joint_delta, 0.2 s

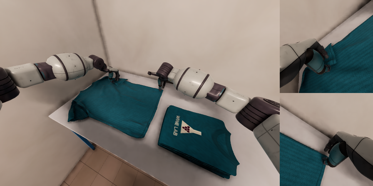R joints 99 29 -77 88 -143 82 -105, 876 -76 42, -1 -1 -100, 96 -28 -1, 28, tips 21 34 153, 30 83 155, 5 82 154. L joints 113 52 -95 78 84 -42 6, 901 348 52, 0 1 -100, -93 37 1, 30, tips 21 -33 153, 30 -83 155, 6 -83 155. Torso joints 405. Base. Head 9 43. Camera 229 13 561, 72 11 -68, 15 -99 0

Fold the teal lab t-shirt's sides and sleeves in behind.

R496499498497496495502501t500499500i500500500m500500500 L491496505487530506447499t500500500i500500500m500500500 B500500500 E500500
